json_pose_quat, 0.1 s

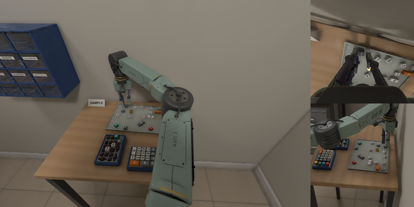R 858 102 42, 0 0 -100, 8 -100 0, 21. Base. Camera 242 -8 510, 78 -7 -62, -10 -100 0
{"arm": {"position": [0.858, 0.102, 0.042], "rotation": [0.001, -0.999, -0.041, -0.002], "gripper": 0.021}, "base": [0.000, 0.000, 0.000]}

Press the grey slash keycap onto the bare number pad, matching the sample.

{"arm": {"position": [0.858, 0.103, 0.039], "rotation": [0.001, -0.999, -0.040, -0.002]}}
